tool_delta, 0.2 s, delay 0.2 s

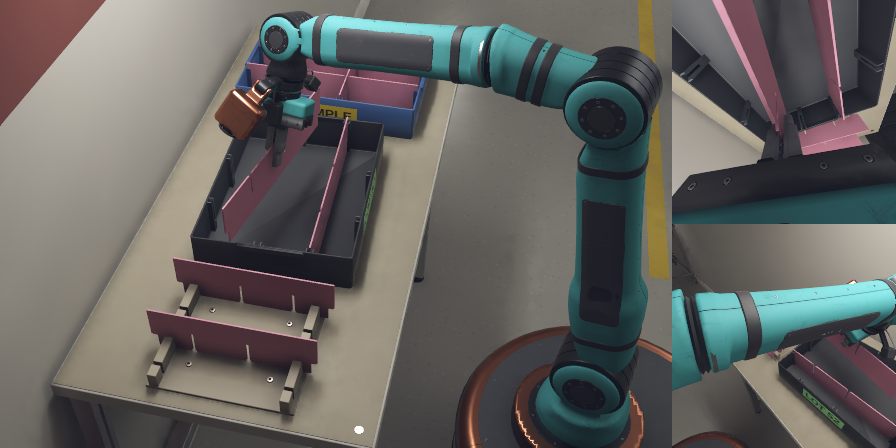R -113 999 1212, -16 93 -34, 91 0 -40, 2. Camera 1155, 0 69 72, 100 0 0

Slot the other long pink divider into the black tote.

R544489488489500477498
